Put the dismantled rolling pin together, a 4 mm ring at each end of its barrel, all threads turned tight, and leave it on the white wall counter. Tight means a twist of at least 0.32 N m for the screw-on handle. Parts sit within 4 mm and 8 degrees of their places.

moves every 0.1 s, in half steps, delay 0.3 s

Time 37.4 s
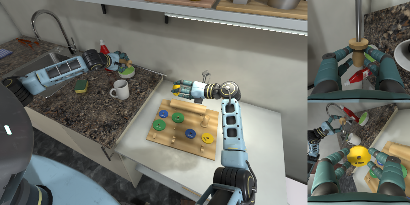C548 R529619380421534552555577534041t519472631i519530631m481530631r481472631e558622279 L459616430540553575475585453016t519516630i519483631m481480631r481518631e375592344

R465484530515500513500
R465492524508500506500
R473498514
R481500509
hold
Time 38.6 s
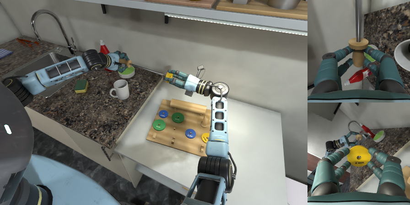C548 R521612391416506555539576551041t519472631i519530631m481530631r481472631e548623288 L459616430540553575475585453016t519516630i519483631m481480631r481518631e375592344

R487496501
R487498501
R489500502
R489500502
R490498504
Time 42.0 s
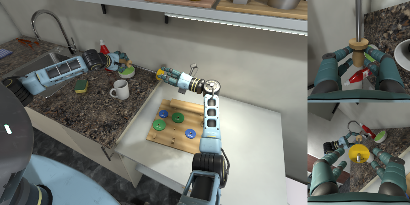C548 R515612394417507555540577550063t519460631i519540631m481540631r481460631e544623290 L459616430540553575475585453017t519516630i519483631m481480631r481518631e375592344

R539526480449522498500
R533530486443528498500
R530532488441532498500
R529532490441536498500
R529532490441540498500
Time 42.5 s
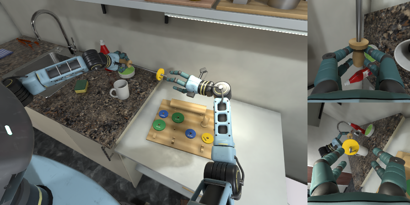C548 R525617389424524560545586522063t519460631i519540631m481540631r481460631e552624283 L459616430540553575475585453017t519516631i519483631m481480631r481519631e375592344

R530534491443544498500
R529534493446546498500e511480503
R527534491449548498500e505482509
R527534491452550498500
R527534491455554495500
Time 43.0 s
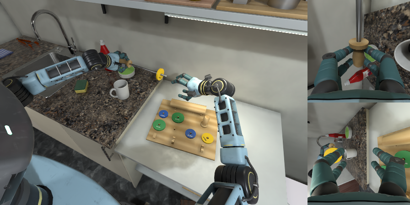C548 R532625388443553563545584470063t519460631i519540631m481540631r481460631e559620280 L459616430540553575475585453017t519516631i519483631m481480631r481519631e375592344

R527536491458556495500
R527534494461560496500
R526534493462562494500
R527534494466562493500
R526536493469562490500
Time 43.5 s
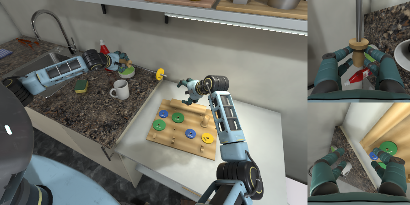C548 R539634386469576558526565429063t519460631i519540631m481540631r481460631e561616281 L459616430540553575475585453017t519516631i519483631m481480631r481519631e375592344

R527538494475562490500
R524542497479558489500
R523546501483550491500
R520550506488538492500
R515548511492526494500
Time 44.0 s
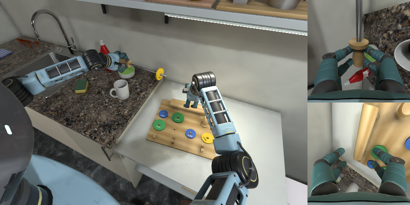C548 R546643385498589546490545411063t519460631i519540631m481540631r481460631e558613286 L459616430540553575475585453017t519516631i519483631m481480631r481519631e375592344

R512544510496514496500
R505532509
R504522504
R501510501500502500500
hold
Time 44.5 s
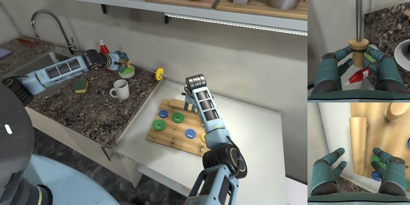C548 R550653388512592537471539413063t519460631i519540631m481540631r481460631e552613291 L459616430540553575475585453017t519516631i519483631m481480631r481519631e375592344

hold
hold
R500504500
R503512503501498499500
R504524507
R505534512
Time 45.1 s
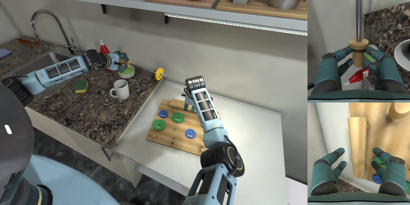C548 R550655388512592537470539413063t519460631i519540631m481540631r481460631e551613292 L459616430540553575475585453017t519516631i519483631m481480631r481519631e375592344

R505538514
R505538514
R504532510
R504528507
R501520504
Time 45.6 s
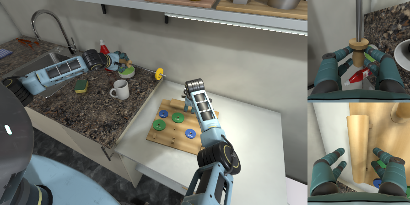C548 R551661391513592537471539413063t519460631i519540631m481540631r481460631e548614294 L459616430540553575475585453017t519516631i519483631m481480631r481519631e375592344

R501512501
R500506500
hold
R500500497
hold
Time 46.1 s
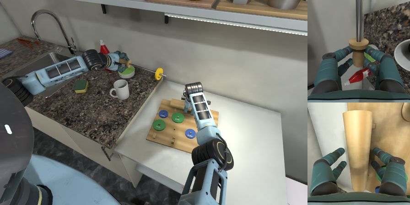C548 R552667394513592537471539413063t519460631i519540631m481540631r481460631e545614296 L459616430540553575475585453017t519516631i519483631m481480631r481519631e375592344

hold
Rt500505500i500495500m500495500r500505500
hold
Rt500505500m500495500
Rt500505500i500495500m500495500r500505500
Rt500505500i500495500m500495500r500505500
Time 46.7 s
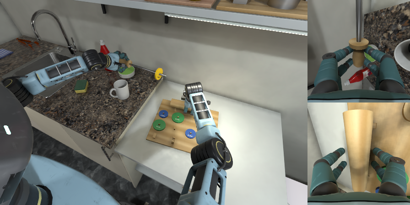C548 R552668394513592537471539413059t519462631i519538631m481538631r481462631e544614296 L459616430540553575475585453017t519516631i519483631m481480631r481519631e375592344

Rt500505500i500495500m500495500r500505500
Rt500505500i500495500m500495500r500505500
Rt499500500i500499500m500499500r500505500
Rt500503499i500494499m500495499r500506499
Rt500512497i500481495m500481495r500518495
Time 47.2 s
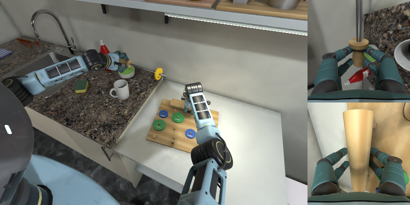C548 R552668394513592537471539413047t519469631i519532631m481532631r481468631e544614296 L459616430540553575475585453017t519516631i519483631m481480631r481519631e375592344

Rt500521494i500469490m500469490r500529490
Rt500522493i500466488m500466488r500533488
Rr500532488 Li501543468r501455468
R500492494
R500486494
R499476496
R499462496503500500500
R499446493504502499500
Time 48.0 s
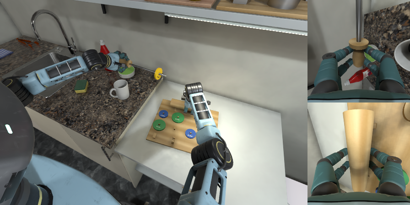C548 R552667394513592537471539413042t519471630i519530631m481530631r481471631e545614296 L459616430540553575475585453017t519516631i519483631m481480631r481519631e375592344

R498426486506504495500e519496491
R497412479509506492500
R494398467515510489500
R493390457519514488500
R492386447522516485500
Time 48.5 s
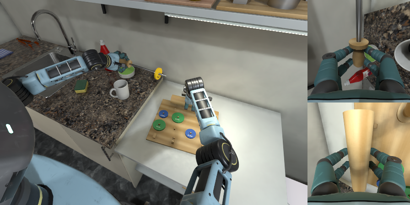C548 R551657393515591539471542414042t519471630i519530631m481530631r481471631e548613295 L459616430540553575475585453017t519516631i519483631m481480631r481519631e375592344

R491384437525516483500
R491384435526518481500
R491384432526518481500e548460469
R487392439525516483500e546440476
R482406448523514484500e539432483
